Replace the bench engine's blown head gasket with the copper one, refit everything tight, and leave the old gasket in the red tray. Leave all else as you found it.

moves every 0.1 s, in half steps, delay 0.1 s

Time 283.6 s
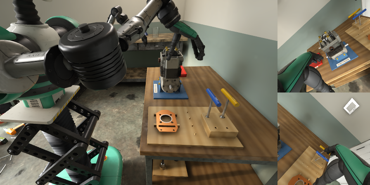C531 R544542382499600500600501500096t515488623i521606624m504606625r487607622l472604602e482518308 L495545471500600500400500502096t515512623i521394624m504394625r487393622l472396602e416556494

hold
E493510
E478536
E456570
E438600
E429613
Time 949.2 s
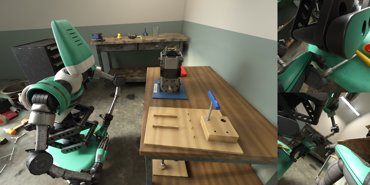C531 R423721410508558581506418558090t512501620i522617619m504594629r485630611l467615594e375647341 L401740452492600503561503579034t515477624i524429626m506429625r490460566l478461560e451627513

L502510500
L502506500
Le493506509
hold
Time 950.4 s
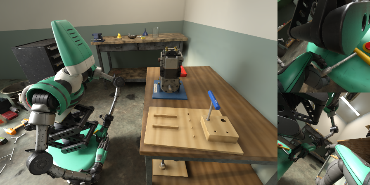C531 R423721410508558581506418557090t512501620i522617619m504594629r485630611l467615594e375647341 L401742452492600502561503579034t515477624i524429626m506429625r490460566l478461560e449629513

Lt501484497i499508498m500507498r500500498l501499498
Lt500499500i500502500m500501500r500500501l501500500
Lt501491498i499506499m500505498r500500499l500500499
L500500500t500506502i500498501m500499501r500500501l500500501
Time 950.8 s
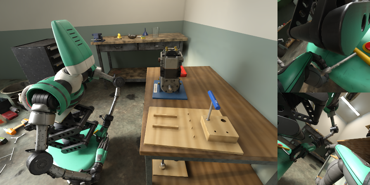C531 R423721410508558581506418557090t512501620i522617619m504594629r485630611l467615594e375647341 L401742452492600502561503579021t515470623i524435625m506433624r490460565l479461559e449629513

hold
Li501496501
Li500498500
Lt500493500i500505500m500505500
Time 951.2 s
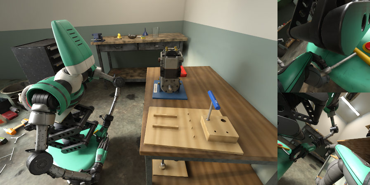C531 R423721410508558581506418557090t512501620i522617619m504594629r485630611l467615594e375647341 L401742452492600502561503579026t515474625i524433626m506433625r490460566l479461559e449629513

hold
Lt500493499i500505500m500505500
Lt500498500i500501500m500501500
Lt501481494i499509497m500508497r500500499l500500499
Lt504465484i497517493m499516492r500500497l500500497
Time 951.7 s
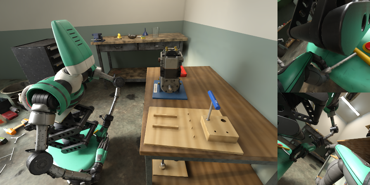C531 R423721410508558581506418557090t512501620i522617619m504594629r485630611l467615594e375647341 L401742452492600502561503579015t515467625i524437626m506437625r490460566l479461559e449629513

Lt506455473i496524490m498522488
Lr500500497l501500497
Lt506457474i498524489m496523488r500500497
Ll501499498
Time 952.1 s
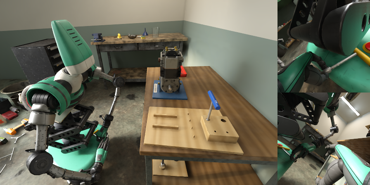C531 R423721410508558581506418557090t512501620i522617619m504594629r485630611l467615594e375647341 L401742452492600502561503579011t515465624i522439625m511439624r490460562l479461556e449629513

Lt508457474r500500497l500500498
hold
Lt509456473m500520489r500499497l500500498
Lt505474489i504511496m500503498l500499498
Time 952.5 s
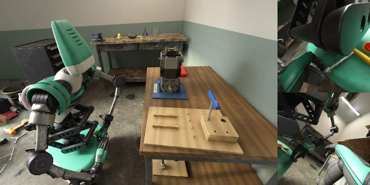C531 R423721410508558581506418557090t512501620i522617619m504594629r485630611l467615594e375647341 L401742453492600503561503579011t514466624i517439625m505439624r491460559l479460554e449629513

Lt504518501i498489500m503489500
Lt510540500i495480502m504486502
Lt515543500i494480502m503480505
Lt507536495i500480500m501480503
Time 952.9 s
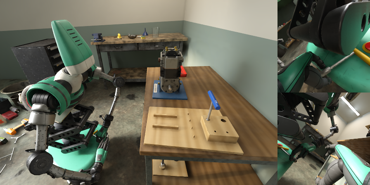C531 R423721410508558581506418557090t512501620i522617619m504594629r485630611l467615594e375647341 L401742452492600503561503579061t523499626i515423627m505423627r491459557l479459552e449629513

Lt496527491i503479498m501479501
Lt490519491i504479497m500479499
Li504480496m499479498
Li504480494m499479496
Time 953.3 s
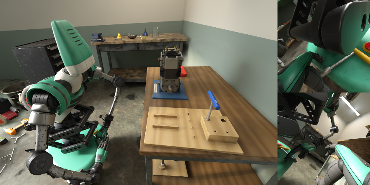C531 R423721410508558581506418557090t512501620i522617619m504594629r485630611l467615594e375647341 L401742452492600502561503579096t519525617i519400625m505399628r491459557l479459552e449629513

Li503481492m499479494
Lt499501500i503484491m500480491
Li502490494m500483492
Li501493495
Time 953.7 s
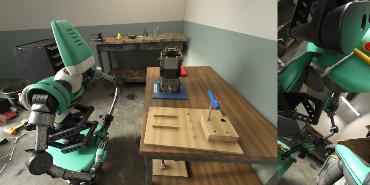C531 R423721410508558581506418557090t512501620i522617619m504594629r485630611l467615594e375647341 L401742452492600502561503579096t516529615i523378616m504372620r491459557l479459552e449629513

hold
hold
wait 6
Le497502506
L496500500500496498500
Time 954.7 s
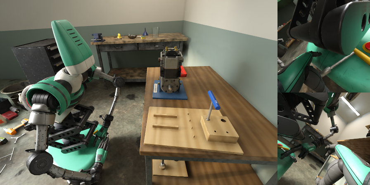C531 R423721410508558581506418557090t512501620i522617619m504594629r485630611l467615594e375647341 L401742452492600502561503579096t516529615i523376615m504364616r491459557l479459552e449630513

L494502501500494496500e483514530
L494502501500494496500e486512523
L500500500e493506513
Le498500504
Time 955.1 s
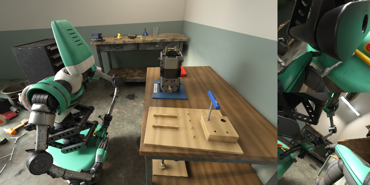C531 R423721410508558581506418557090t512501620i522617619m504594629r485630611l467615594e375647341 L401743452495600502559502581096t516529615i523376615m504364616r491459557l479459552e447632517

hold
hold
hold
Lt500494503i498511506m500513506
Lt499484508i498517509m499520510
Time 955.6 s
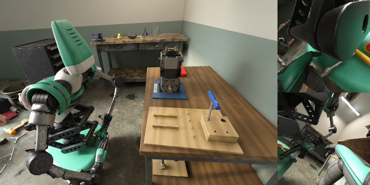C531 R423721410508558581506418557090t512501620i522617619m504594629r485630611l467615594e375647341 L401743452494600502558502581096t516529615i523376615m504364616r491459557l479459552e447632518

Lt498477508i499519508m499520508
Lt497474507i501520506m499521506
Lt498465505i503521505m498521504
Lt499464504i502521503m499521503
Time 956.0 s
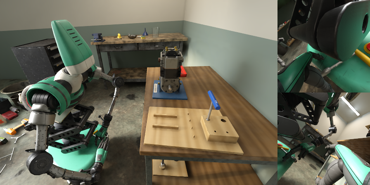C531 R423721410508558581506418557090t512501620i522617619m504594629r485630611l467615594e375647341 L401743452495600502559502581089t514502625i522403627m503393627r491459557l479459552e447632518

Lt501470500i500521501m500521501
Lt502477496i498521499m501521499
Li498520497m501521498
Lt502491496i498520495m501520496
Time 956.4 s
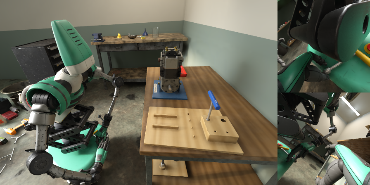C531 R423721410508558581506418557090t512501620i522617619m504594629r485630611l467615594e375647341 L401742452494600502559502581025t514464626i523431628m503417628r491459557l479459552e447631517

Lt502493496i498520494m501519494
Lt502490496i498519494m501519493
Lt503482493i498519493m501517492
Lt500511499i501489500m500487501
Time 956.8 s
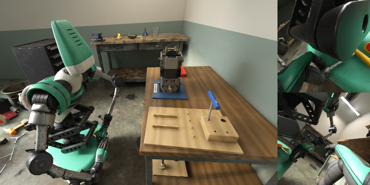C531 R423721410508558581506418557090t512501620i522617619m504594629r485630611l467615594e375647341 L401743452495600502558502581014t515468625i521439626m504439623r491459557l479459552e447632518

Lt502529499i501480502m500484503
Lt508534501i501480502m500481505
Lt505531499i501479500m500480503
Lt501528495i500479498m500480502
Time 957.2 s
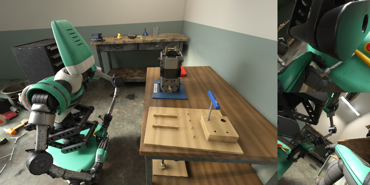C531 R423721410508558581506418557090t512501620i522617619m504594629r485630611l467615594e375647341 L401743452495600502558502581055t518492626i522421628m504423626r491459557l479459552e447632518

Lt496525492i500480497m500479500
Lt496519492i500480494m500479498
Li500483493m500479496
Li501484493m500479494
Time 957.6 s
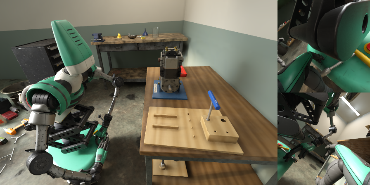C531 R423721410508558581506418558090t512501620i522617619m504594629r485630611l467615594e375647341 L401743452495600502559502581096t518522620i522396625m504397627r491459557l479459552e447632518

Li501485492m500481493
Lm500486494
Lm500490496
hold
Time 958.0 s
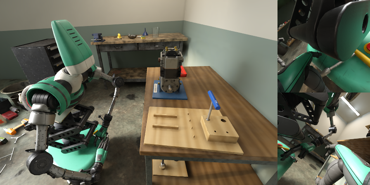C531 R423721410508558581506418557090t512501620i522617619m504594629r485630611l467615594e375647341 L401743452495600502559502581096t516528616i523377616m504371619r491459557l479459552e447632518

hold
L500502500
L500504498
L498504496
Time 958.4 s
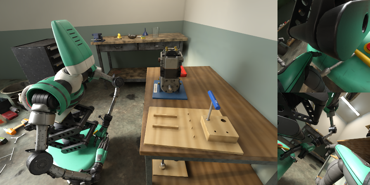C531 R423721410508558581506418557090t512501620i522617619m504594629r485630611l467615594e375647341 L401743452495600502559502581096t516528616i523377616m504367617r491459557l479459552e447632517

hold
hold
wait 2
Lt499492504i498513507m500514506
Lt499481508i498516508m500520509
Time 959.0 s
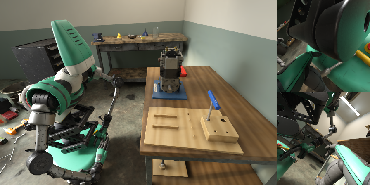C531 R423721410508558581506418557090t512501620i522617619m504594629r485630611l467615594e375647341 L400743452494600502559502581096t516528616i523377616m504367617r491459557l479459552e446632517

Lt498474507i499519508m500520508
Lt498467506i501520506m499521505
Lt500454502i503521505m498521504
Lt501461499i502521503m499521503
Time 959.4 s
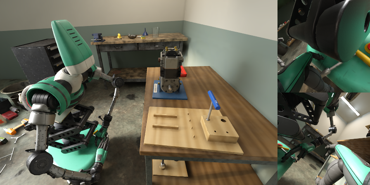C531 R423721410508558581506418558090t512501620i522617619m504594629r485630611l467615594e375647341 L400743452494600502559502581082t514494626i523403627m503392627r491459557l479459552e447632517

Lt502468497i500521501m500521501
L502506504t502481496i498521499m501521500
Lt502488496i498520497m501521499
Lt502489495i498520495m501520497
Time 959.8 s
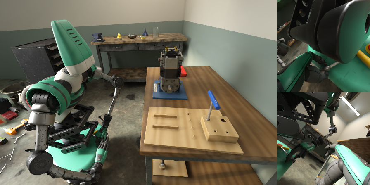C531 R423721410508558581506418557090t512501620i522617619m504594629r485630611l467615594e375647341 L400743451494600500559503581024t516458624i523429628m503410629r491459557l479459552e447632517

Li498520495m501520496
Lt501487494i498520495m501519495
Lt502485493m501518493
L500502504t502481491m501518492
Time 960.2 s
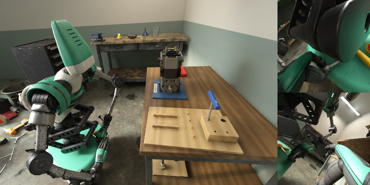C531 R423721410508558581506418557090t512501620i522617619m504594629r485630611l467615594e375647341 L400743451494600501558502581014t515460623i522432628m504430625r491459557l479459552e447632517

L500498504t503476489m501518492e492506517
L500494502t504471487m500518492e488506523
L500488500e488504525
L500484500e492500523
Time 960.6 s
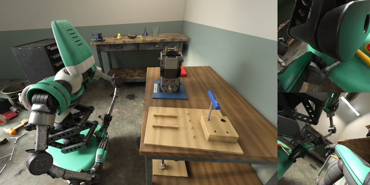C531 R423721410508558581506418557090t512501620i522617619m504594629r485630611l467615594e375647341 L401743452495600502559502581013t516462624i522434628m504433624r491459557l479459552e445633519

L498480500e490498523
L498480500e490498523
L500480500e490498523
L498486500
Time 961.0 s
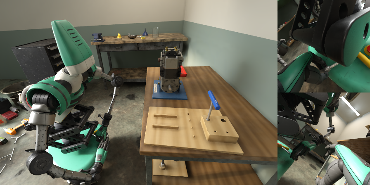C531 R423721410508558581506418557090t512501620i522617619m504594629r485630611l467615594e375647341 L401739452495600502559501581012t516462624i522434628m502434624r491459557l479459552e443632525

hold
hold
hold
L502496500
L504492500e495500511
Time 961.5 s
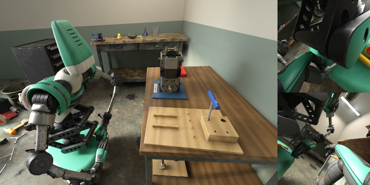C531 R423721410508558581506418557090t512501620i522617619m504594629r485630611l467615594e375647341 L401737452495600502559501581012t517462624i522434628m502435623r491459557l479459552e443632526

L506486499e492500517
L508484499e492498517
L510482497e495494515
L510480497e497494512
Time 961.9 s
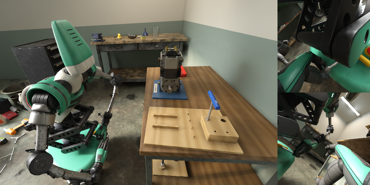C531 R423721410508558581506418558090t512501620i522617619m504594629r485630611l467615594e375647341 L402735452495600502559502581012t518462624i522434628m502436623r491459557l479459552e441632529

L508482499e495496515
L510486501e495498513
L504492500
hold
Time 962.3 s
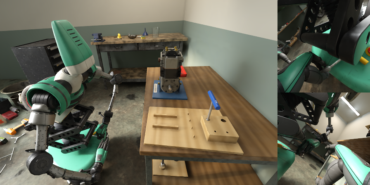C531 R423721410508558581506418557090t512501620i522617619m504594629r485630611l467615594e375647341 L404732452495600502559502581012t519463625i522434628m502438622r491459557l479459552e441631532

hold
Rt503508502i499492504m500496497r501492505l502497502 L500498500
Rt503517502i499482506m500487498r502481510l505490507
Rt503515502i500480507m500486498r501481509l503488508
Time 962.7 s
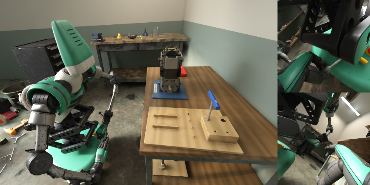C531 R423721410508558581506418558081t514505621i522612621m504591627r486625614l468612597e375647341 L404732451495600502559502581012t519463625i522434628m502438622r491459557l479459552e441631532

Rt501510501i500481504m500489498r500480507l500484509
Rt501506500i500485502r500480505l498490505
Rt500502501r501479503
Rt500497501i500492499r501484501l500498501
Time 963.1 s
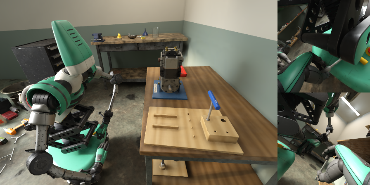C531 R423721410508558581506418558048t516519623i521588627m504578625r486597624l470593608e375647341 L404732451495600502559502581012t519463625i522434628m502438622r491459557l479459552e441631532

Rt499496502i500493499r501489499
Ri500494499r500492498
Ri500496499r500494498
Rr500496498
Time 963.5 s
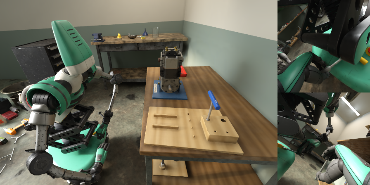C531 R423721410508558581506418557047t515516625i521578626m504578625r487580622l470592608e375647341 L404732452495600502559502581012t519463625i522434628m502438622r491459557l479459552e441631532

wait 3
R500502504498500502500
R503506508496502502500
R505510514492504505500
R508512517489504507500e493504507
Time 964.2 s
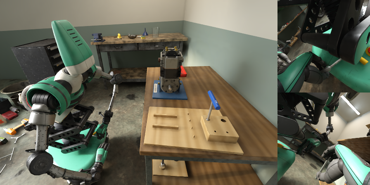C531 R423721411508559580507419558047t515515625i521578625m504578625r487578621l470592608e375647341 L404732451495600502559502581012t519463625i522434628m502438622r491459557l479459552e441631532

R512516521487506509500e491506509
R518518524485510511500e489508509
R523522526481514514500e489508509
R529522527477516514500e487506509
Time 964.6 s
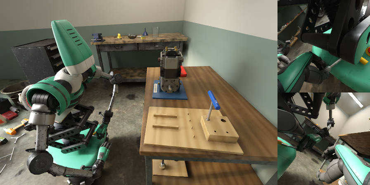C531 R426726415507567574516426566047t515515625i521578625m504578625r487578621l470592608e373649343 L404732452495600502559502581012t519463625i522434628m502438622r491459557l479459552e441631532

R535522527477520514500e485506511
R541522524475526514500e483508514
R550520519475532512500e481508514
R557516513473538509500e479508516
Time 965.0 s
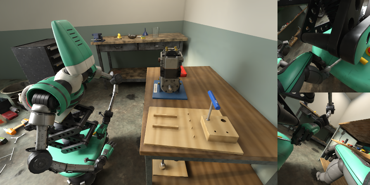C531 R433731420509579561534440573047t515515625i521578625m504578625r487578621l470592608e370650346 L404732452495600502559502581012t519463625i522434628m502438622r491459557l479459552e441631532

R562518502471542507500e478510518
R567516490468546501500e478510522
R568516479465546493500e480512524
R562516472464540483500e484512524
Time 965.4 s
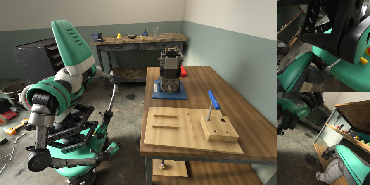C531 R445735420518589542554455571047t515515625i521578625m504578625r487578621l470592608e367652349 L404732452495600502559502581012t519463625i522434628m502438622r491459557l479459552e441631532

R551516469464530477500e490512521
R541516470461518474500e494512521
R534514475461508472500e498512520
R531512483461502468500e504512518
